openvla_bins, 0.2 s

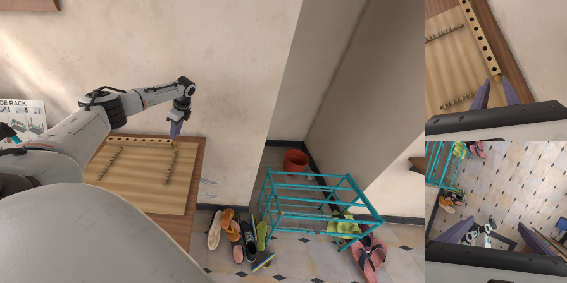R 470 351 61, 0 77 64, 26 62 -74, 128. L -180 -34 799, -30 66 69, 34 -60 72, 35. Base. Head 40 40. Camera 575, 0 -77 -64

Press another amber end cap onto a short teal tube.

128 128 128 128 128 128 255 126 131 134 129 115 119 69 128 128 128 128 128
